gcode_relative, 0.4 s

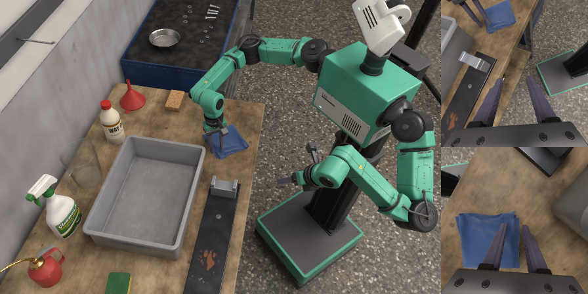R 441 -258 41, -1 13 -99, 97 -23 -4, 29. L 378 55 162, 1 -56 -83, -95 25 -18, 46. Camera 933 463 1116, -37 -52 -77, -83 56 2

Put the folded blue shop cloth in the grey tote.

T1 G91 G1 X0.1 Y-0.4 Z1.1 A0.0 B0.0 C0.0 S31.5
